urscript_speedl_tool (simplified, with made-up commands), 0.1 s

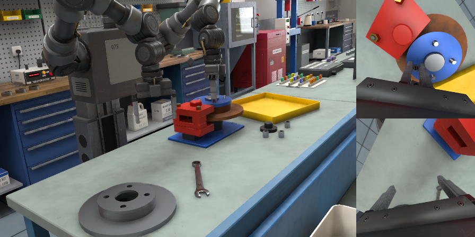R -95 319 1107, 0 100 0, 97 1 23, 110. L 113 303 1291, 0 100 0, 20 0 98, 18. Base. Camera 459, -2 29 96, 100 7 0

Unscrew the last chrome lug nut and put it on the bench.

right: speedl(in_tool([0.000, 0.000, 0.000, 0.00, 0.00, 0.00]), a=5)
right: rq_move(0)
left: speedl(in_tool([0.000, 0.000, 0.000, 0.00, 0.01, -1.03]), a=5)
left: rq_move(231)
set_base([0.000, 0.000, 0.00])
